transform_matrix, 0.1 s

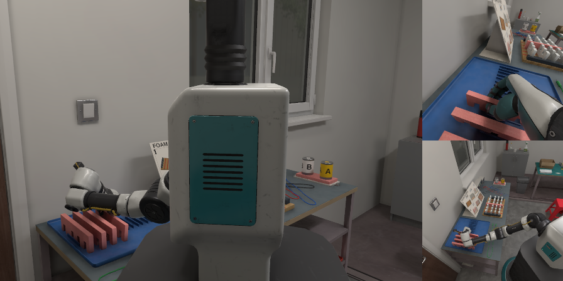R 471 -604 60, 35 -31 -88, -68 -73 -1, 9, tips 15 35 124, 22 60 126, 4 59 126, -10 40 67, -21 39 59. Base. Camera -43 545 568, 10 -98 -19, -99 -11 1
matrix: 0.645 -0.681 0.346 0.471 -0.605 -0.732 -0.314 -0.604 0.467 -0.007 -0.884 0.060; gripper: 0.009; thumb: 0.015 0.035 0.124; index: 0.022 0.060 0.126; middle: 0.004 0.059 0.126; ring: -0.010 0.040 0.067; little: -0.021 0.039 0.059
base: 0.000 0.000 0.000

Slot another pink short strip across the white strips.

matrix: 0.645 -0.681 0.346 0.470 -0.605 -0.732 -0.314 -0.604 0.467 -0.007 -0.884 0.072; gripper: 0.000; thumb: 0.015 0.042 0.122; index: 0.022 0.056 0.125; middle: 0.004 0.056 0.125
